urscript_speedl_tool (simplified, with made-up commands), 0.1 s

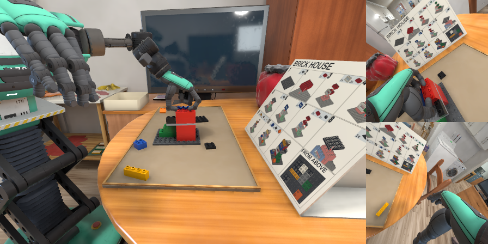R -185 47 274, 0 100 0, 91 0 -42, 96, tips 15 -12 123, 21 106 124, 4 107 126, -13 107 122, -28 104 102. L -5 176 575, 2 100 -2, -100 2 4, 20, tips 16 -23 105, 17 -71 106, 7 -45 62, -10 -42 56, -22 -42 51. Base. Camera 287, -1 34 94, 100 3 0

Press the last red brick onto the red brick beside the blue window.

right: speedl(in_tool([0.000, 0.000, 0.000, 0.00, 0.00, 0.00]), a=5)
right: rq_move(0)
right: set_thumb([0.000, 0.000, 0.000])
right: set_index([0.000, 0.000, 0.000])
right: set_middle([0.000, 0.000, 0.000])
right: set_ring([0.000, 0.000, 0.000])
right: set_little([0.000, 0.000, 0.000])
left: speedl(in_tool([-0.001, 0.000, 0.019, -0.06, 0.00, -0.01]), a=5)
left: rq_move(242)
left: set_thumb([0.000, 0.000, 0.000])
left: set_index([0.000, 0.000, 0.000])
left: set_middle([0.000, 0.000, 0.000])
left: set_ring([0.000, 0.000, 0.000])
left: set_little([0.000, 0.000, 0.000])
set_base([0.000, 0.000, 0.00])
